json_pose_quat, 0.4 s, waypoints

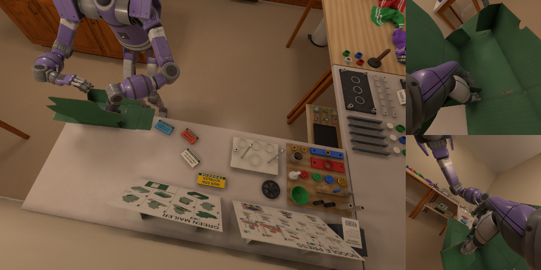R 422 -89 937, 6 68 -73, 5 73 69, 84, tips 16 -4 125, 21 95 125, 4 95 126, -12 95 122. L 521 88 847, 0 26 -97, -34 91 24, 19, tips 14 -40 123, 21 -53 121, 3 -95 124, -12 -72 122. Base. Camera 987 593 1826, -42 -2 -91, -16 99 5
{"right": {"position": [0.422, -0.089, 0.937], "rotation": [0.016, 0.034, 0.929, 0.369], "gripper": 0.084, "thumb": [0.016, -0.004, 0.125], "index": [0.021, 0.095, 0.125], "middle": [0.004, 0.095, 0.126], "ring": [-0.012, 0.095, 0.122]}, "left": {"position": [0.521, 0.088, 0.847], "rotation": [0.023, -0.170, 0.977, 0.127], "gripper": 0.019, "thumb": [0.014, -0.040, 0.123], "index": [0.021, -0.053, 0.121], "middle": [0.003, -0.095, 0.124], "ring": [-0.012, -0.072, 0.122]}, "base": [0.000, 0.000, 0.000]}

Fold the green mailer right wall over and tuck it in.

{"right": {"position": [0.415, -0.173, 0.913], "rotation": [0.050, 0.119, 0.908, 0.399], "gripper": 0.096, "thumb": [0.016, -0.013, 0.123], "index": [0.021, 0.105, 0.124], "middle": [0.004, 0.107, 0.125], "ring": [-0.012, 0.107, 0.122]}, "left": {"position": [0.516, 0.092, 0.832], "rotation": [0.009, -0.167, 0.974, 0.150], "gripper": 0.004, "thumb": [0.018, -0.056, 0.117], "index": [0.020, -0.041, 0.114], "middle": [0.003, -0.096, 0.127]}}
